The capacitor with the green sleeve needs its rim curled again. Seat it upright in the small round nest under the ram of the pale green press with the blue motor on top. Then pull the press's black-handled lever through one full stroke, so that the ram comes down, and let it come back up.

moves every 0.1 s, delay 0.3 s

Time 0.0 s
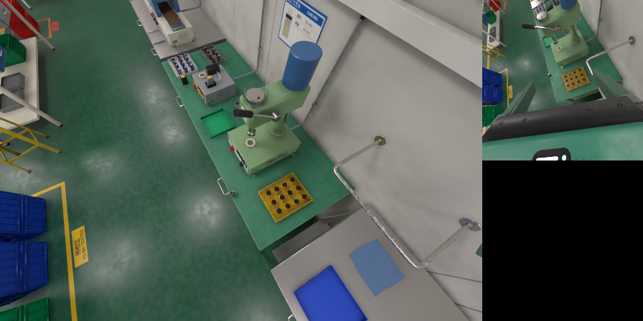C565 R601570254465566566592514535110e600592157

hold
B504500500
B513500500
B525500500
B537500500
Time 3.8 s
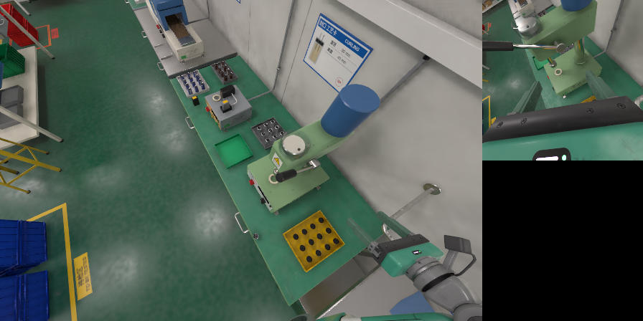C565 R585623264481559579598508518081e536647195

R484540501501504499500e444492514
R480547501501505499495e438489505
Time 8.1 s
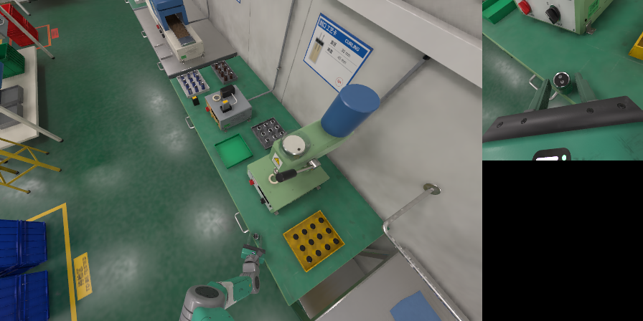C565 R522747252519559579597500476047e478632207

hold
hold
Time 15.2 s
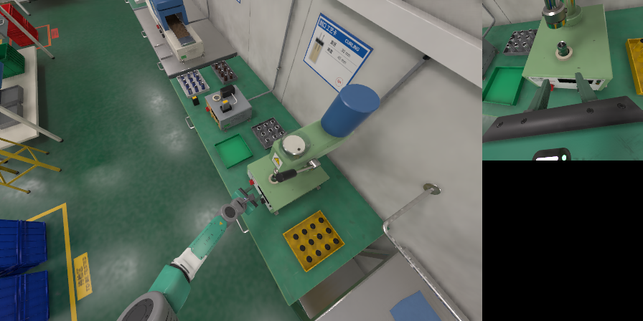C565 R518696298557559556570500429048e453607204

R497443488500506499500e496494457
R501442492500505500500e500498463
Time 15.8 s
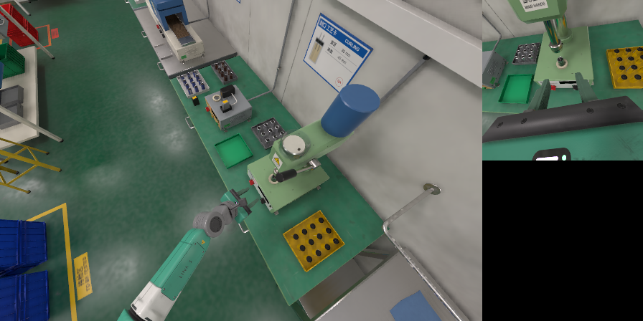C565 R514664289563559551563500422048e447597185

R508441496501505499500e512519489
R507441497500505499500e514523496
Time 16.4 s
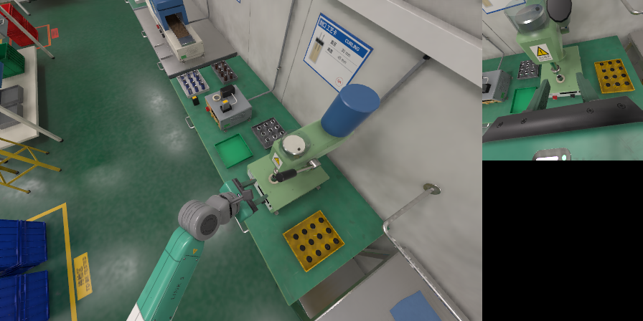C565 R518629286568558545555500416051e452606178

R505460497e507512522
R504473498500503499500e503506517
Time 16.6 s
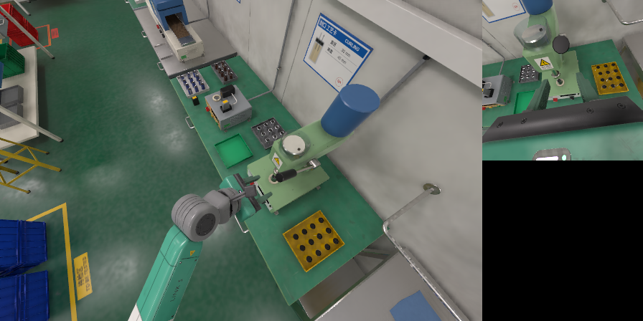C565 R520618285569558543552500415051e455611182

R503485499e501502510
hold
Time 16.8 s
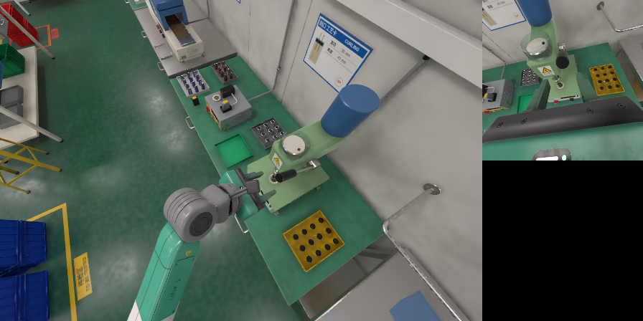C565 R521609285571558541550500414051e456613186

hold
hold
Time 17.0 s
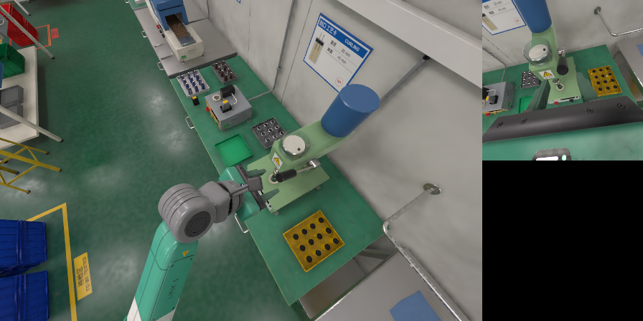C565 R521606284571558540549500413051e456613188

R503503502
R508507505
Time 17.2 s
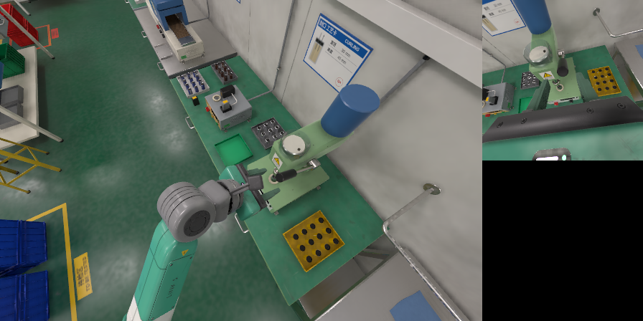C565 R521606284572557540549500413051e456613188

R517513509
R524519513500500500495
R528522515
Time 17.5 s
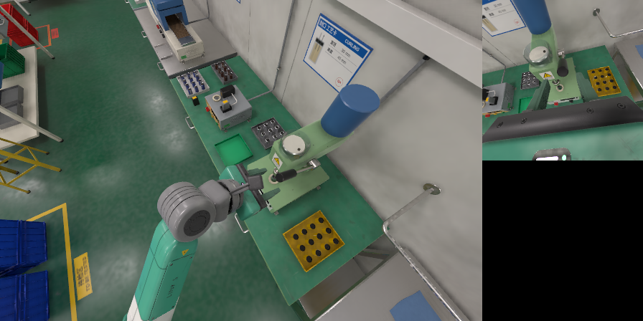C565 R522606285572557540549500413051e457614189

R528523516
R524520513
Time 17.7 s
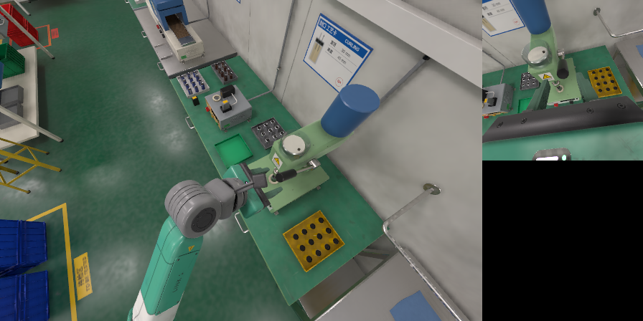C565 R526609287572557540549500413051e458616192

R520516511
R514512508
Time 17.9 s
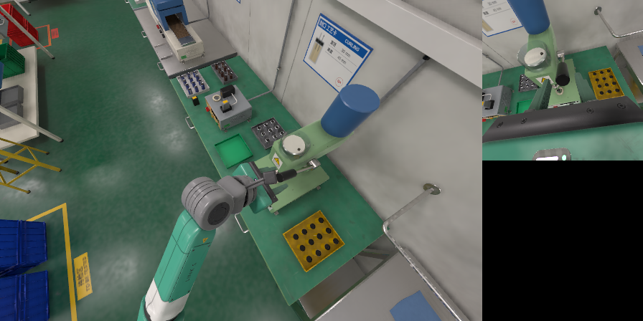C565 R532614290572557539548499413046e460618195

R511509506
R506505503
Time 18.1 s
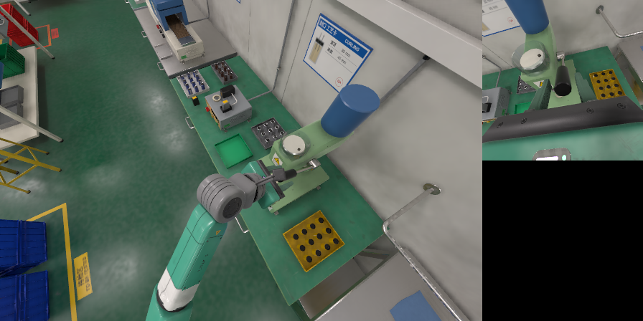C565 R536618293572557540548500413046e462620198

hold
hold
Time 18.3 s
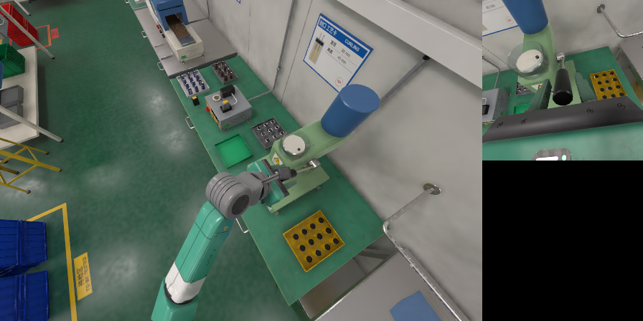C565 R539620294572557540549500413046e463621199

R500500500500500500460
R500500500500500500460
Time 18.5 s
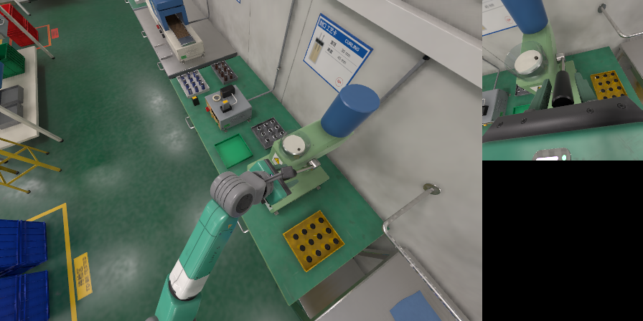C565 R540621295572557540549500413046e463621200

R500500500500500500460
hold
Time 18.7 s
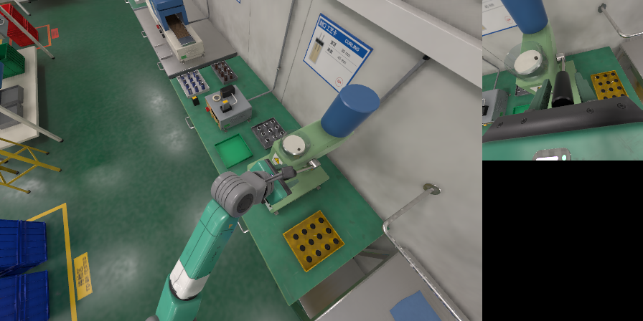C565 R540621295572557540549500413046e463621200

R500501500
R497505499502500497500
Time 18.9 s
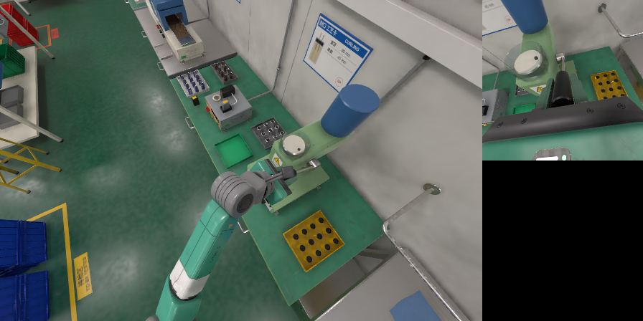C565 R540621295572557540549500413028e463621199

R494511497504500493500
R490520495506500488500
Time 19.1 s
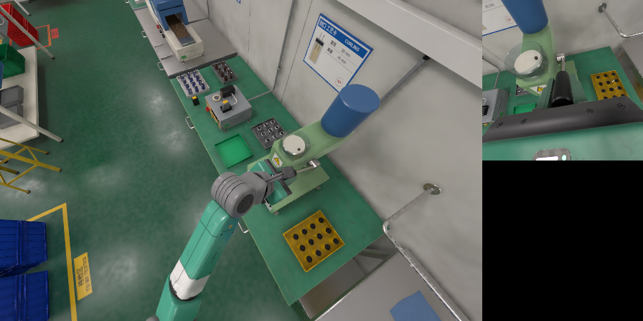C565 R540621295572557540549500413028e463621199

R488526494508500485500
R488530494508500483500
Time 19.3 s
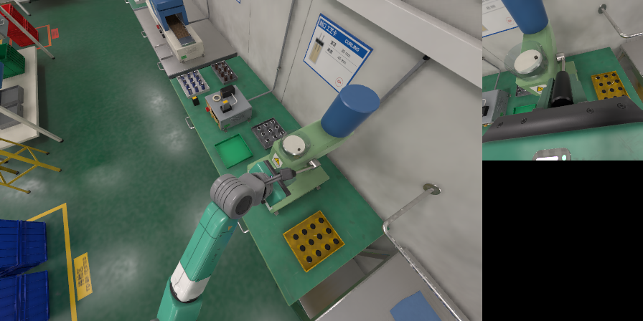C565 R539623294574553542549500413028e466624195

R489532494509500483500
R491534496509499483500
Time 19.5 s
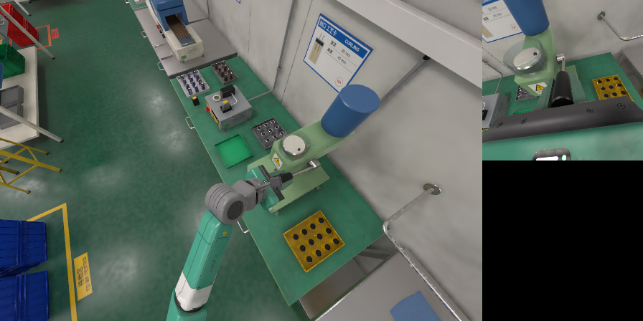C565 R537627293579542544549501413028e472629186

R493535497509500483500
R496535498509500483500e529514495
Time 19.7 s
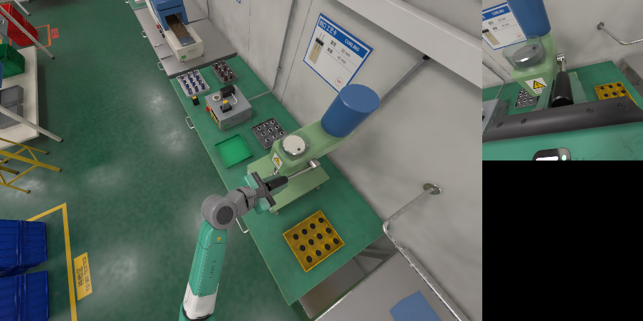C565 R534633292584528547549501413028e479633179

R498536499509500483500
R500536501508499483500
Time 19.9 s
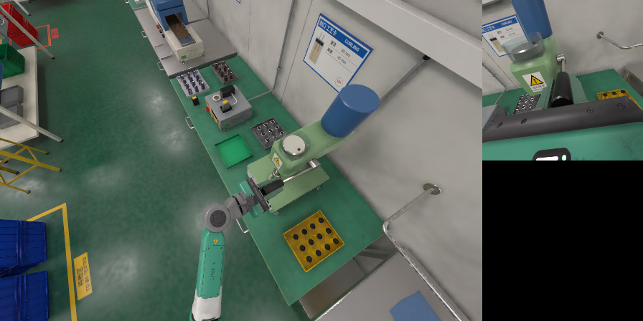C565 R533640291586514549549501413028e487636176

R502536502508500484500
R504532503507500486500
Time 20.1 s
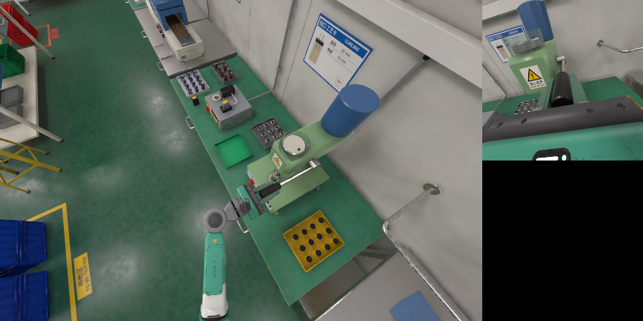C565 R533646290587499549549501413028e493639176

R504528503507500488500
R504522503504500491500
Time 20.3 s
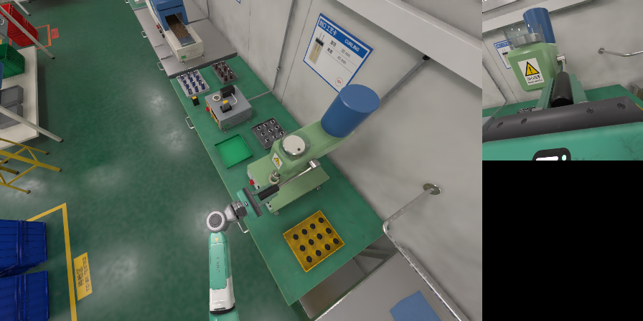C565 R533653291586485548549500413028e499642180

R504518503503500493500
R503513503502500496500
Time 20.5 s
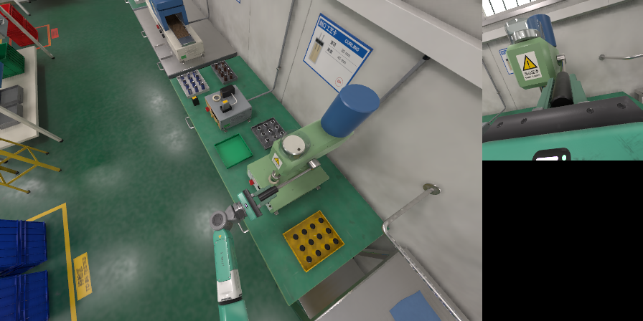C565 R533658291584473547549501413028e505644185

R503510502501500497500
hold
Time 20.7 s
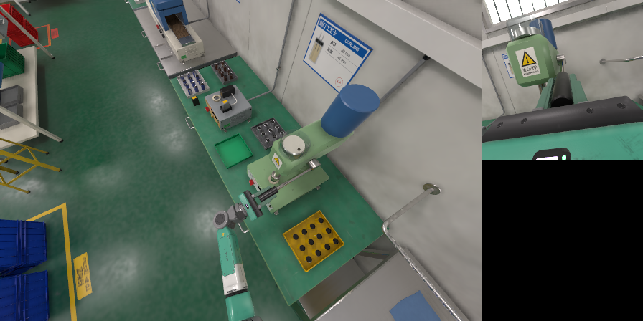C565 R534661291582467546549500413028e509645189

hold
hold
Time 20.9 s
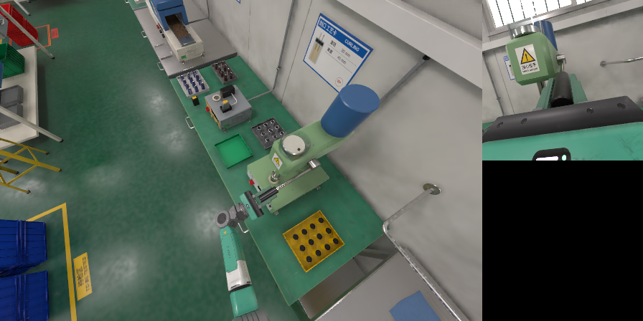C565 R535663292582464546549501413028e511646191

R499498501497500504500
R497491500495500508500e479495482
R495481499493500513500
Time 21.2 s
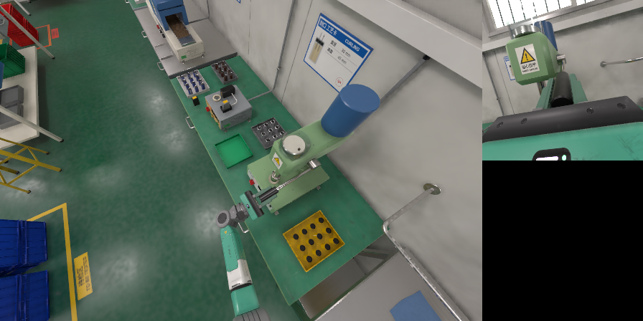C565 R535663292581464546549500413028e511646191

R495474498492500516500
R496470498491500517500
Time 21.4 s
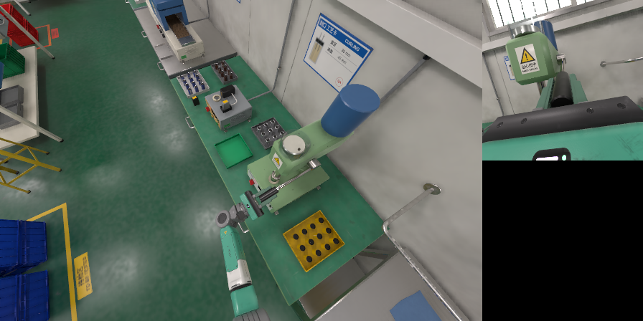C565 R534662292582467546549500413028e507645188

R497468499492500517500
R499467500492500517500e468484487
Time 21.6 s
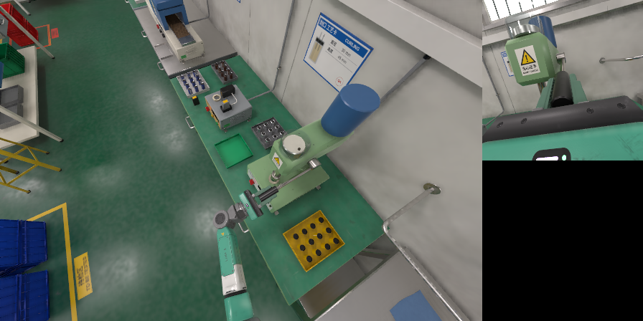C565 R533658291585478548549499413028e501643182

R501467501492500516500e466483494
R503467502492500516500
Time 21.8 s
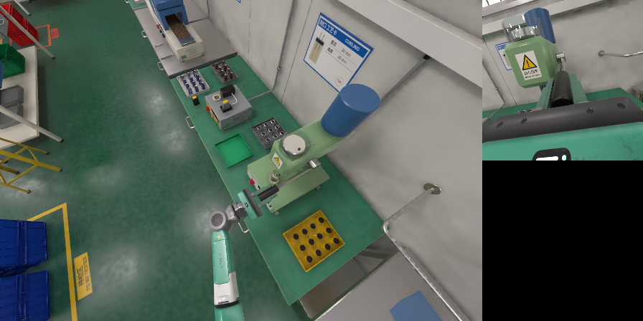C565 R533652291587492549549499413028e495640177

R505467503492500516500
R507468504492500516500
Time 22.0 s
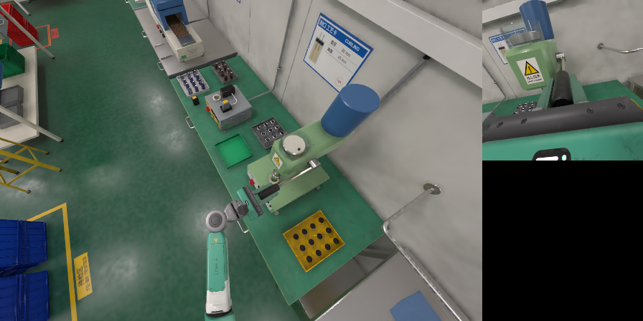C565 R533646291587506549549499413028e487636176

R509468505492500516500
R510470506492500515500
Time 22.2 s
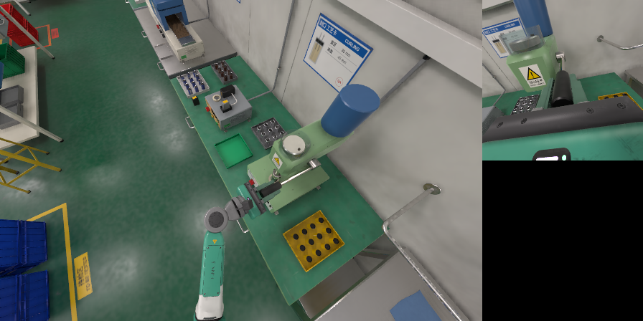C565 R533639291585520548549499413028e480633177

R511473506493500514500e470479537
R510477506495500512500
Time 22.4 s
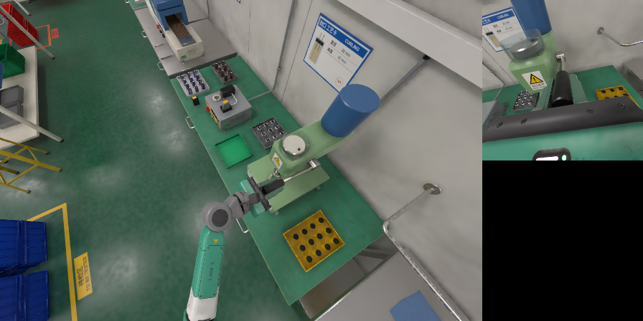C565 R535633292582533546549499413028e473629182

R509483505497500509524
R505490503499500504500
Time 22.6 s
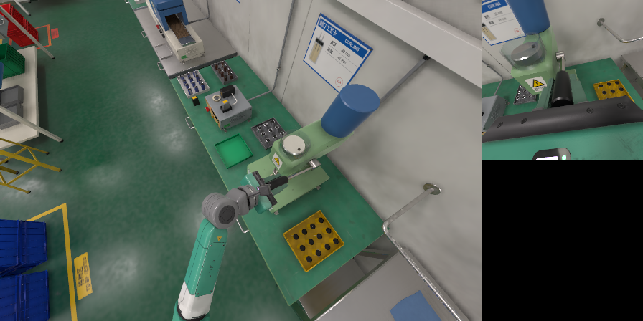C565 R537628293578545544549499413028e467625189

hold
R501499500
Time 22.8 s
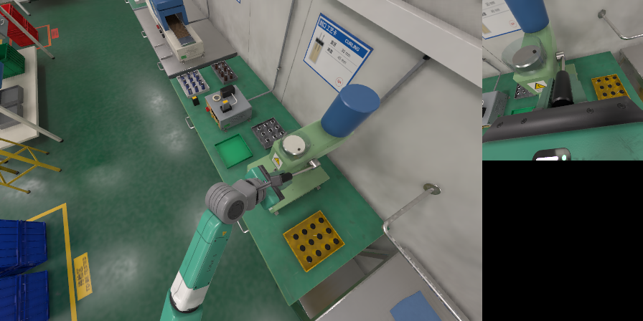C565 R538623294574554541549500413028e463621196

R500499500
R496497498
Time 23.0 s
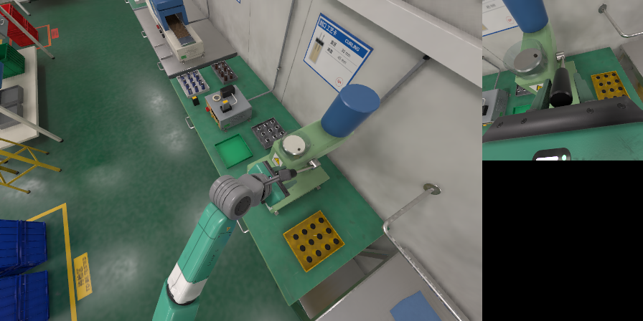C565 R539622294572556541549500413052e462620197

R491494495500500500506
R483489490
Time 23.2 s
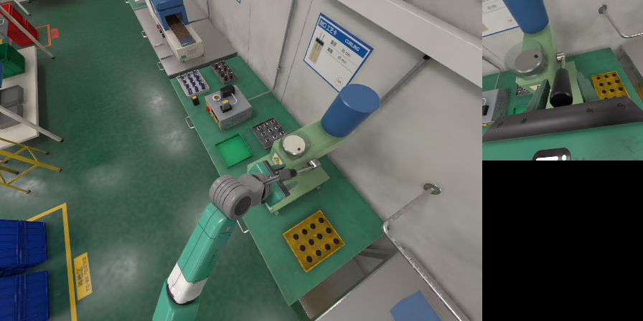C565 R539622294572555541549500413052e463620197

R475484486500501499507
R467479482
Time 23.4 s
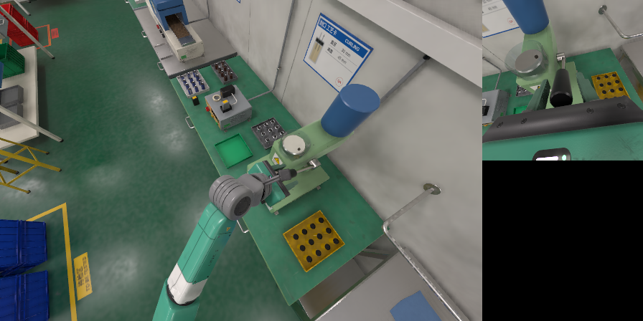C565 R538621294573555541549500413052e462620196

R464476480501500499504
R465477481501500499500
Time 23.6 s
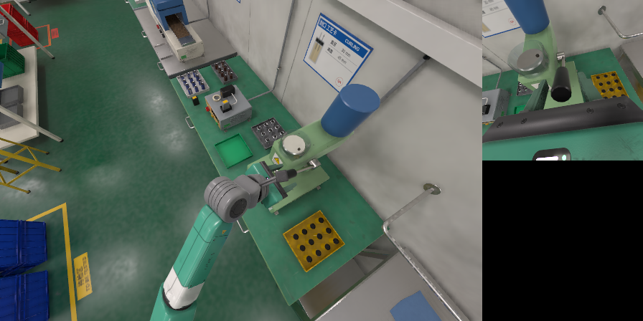C565 R535618292573555541549500413064e461618192

R469480483
R477485488
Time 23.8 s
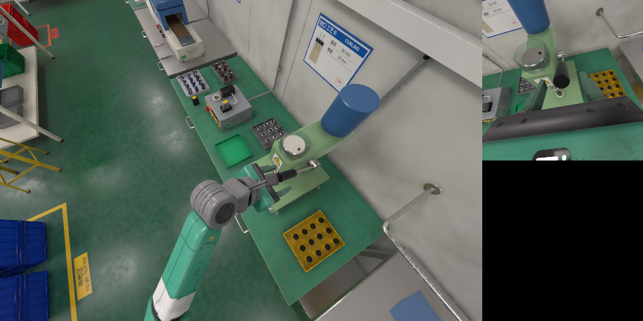C565 R528614288573554541549500413068e459616187

R486490492
R493495496500500499500
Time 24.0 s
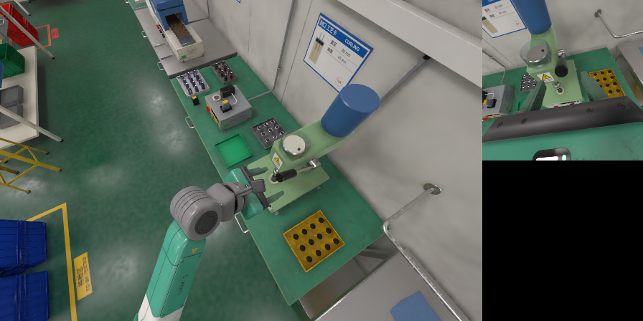C565 R521609284573554542549501413068e458614183

hold
hold
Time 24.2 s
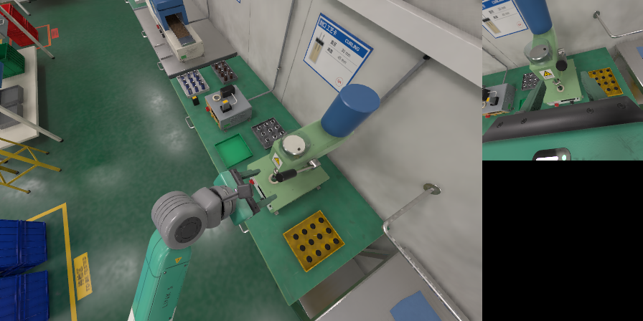C565 R517607282573553542549500413068e457613181

hold
hold
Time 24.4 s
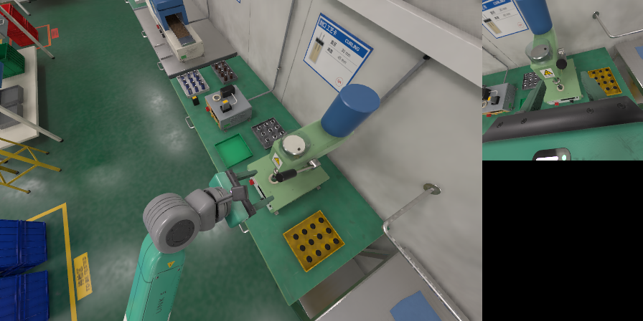C565 R516606281574553542549500413068e457613180

hold
hold
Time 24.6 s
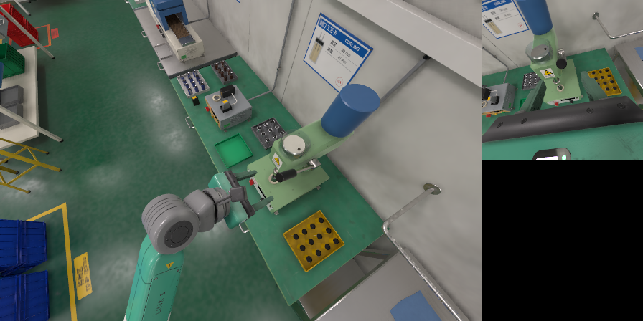C565 R516606281574553542549500413068e457613180

hold
hold
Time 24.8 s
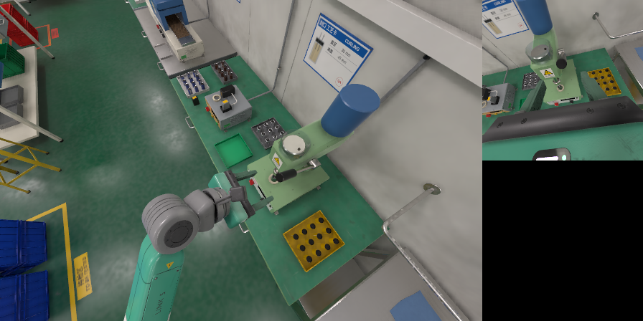C565 R516606281574553542549500413068e457613180

hold
hold
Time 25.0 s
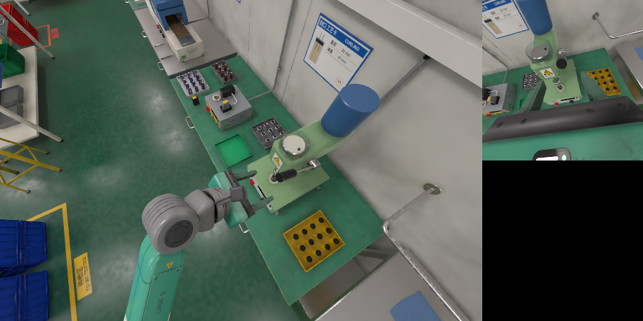C565 R516606281574553542549500413068e457613180

hold
hold
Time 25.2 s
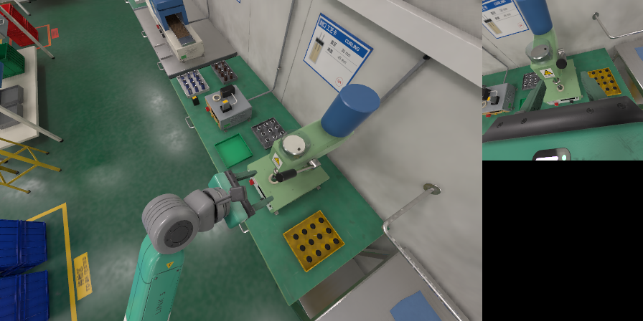C565 R516606281574553542549500413068e457613180

done
